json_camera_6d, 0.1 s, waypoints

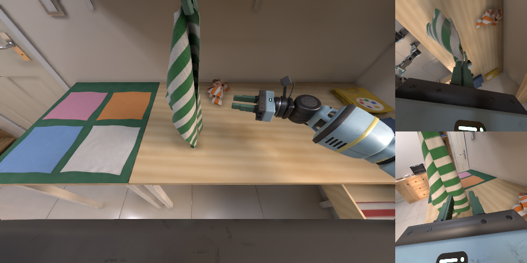R 139 -107 478, -95 -18 27, 30 -75 59, 36. L -16 -253 263, 30 43 85, 62 -77 17, 3. Base. Head 0 52. Camera 1305, 0 -62 -78
{"right": {"position": [0.139, -0.107, 0.478], "rotation": [-0.095, -0.638, -0.764, 0.305, -0.749, 0.588], "gripper": 0.036}, "left": {"position": [-0.016, -0.253, 0.263], "rotation": [-0.726, -0.471, 0.502, 0.617, -0.768, 0.172], "gripper": 0.003}, "base": [0.000, 0.000, 0.000], "head": [0.000, 0.899]}

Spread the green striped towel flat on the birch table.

{"right": {"position": [0.140, -0.107, 0.477], "rotation": [-0.099, -0.641, -0.761, 0.306, -0.748, 0.590], "gripper": 0.036}, "left": {"position": [-0.016, -0.252, 0.262], "rotation": [-0.695, -0.495, 0.521, 0.648, -0.746, 0.155], "gripper": 0.000}, "base": [0.000, 0.000, 0.000], "head": [-0.004, 0.901]}
